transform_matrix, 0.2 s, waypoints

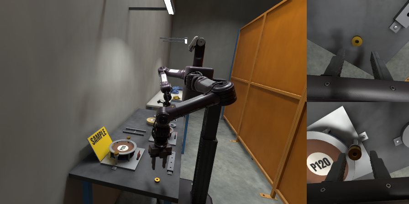R 263 -86 127, 0 -1 -100, -38 -93 1, 43. L 213 534 99, 0 0 -100, -87 -49 0, 46. Base. Camera 134 1224 624, 18 -95 -25, -98 -20 7
right matrix: 0.925 -0.379 0.004 0.263 -0.379 -0.925 -0.010 -0.086 0.007 0.008 -1.000 0.127; gripper: 0.043
left matrix: 0.492 -0.871 -0.002 0.213 -0.871 -0.492 -0.003 0.534 0.002 0.003 -1.000 0.099; gripper: 0.046
base: 0.000 0.000 0.000

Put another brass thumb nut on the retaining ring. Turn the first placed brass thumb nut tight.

right matrix: 0.954 -0.301 0.002 0.264 -0.301 -0.954 -0.003 -0.077 0.003 0.002 -1.000 0.127
left matrix: 0.500 -0.866 -0.001 0.212 -0.866 -0.500 0.004 0.536 -0.004 -0.001 -1.000 0.049
